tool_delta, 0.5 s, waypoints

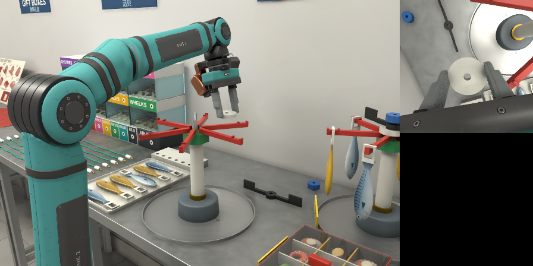R 74 275 1049, 17 97 -19, -75 0 -66, 54. Base. Camera 528, -1 31 95, 100 3 0

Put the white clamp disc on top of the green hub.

R563654443498501508490 B500500500
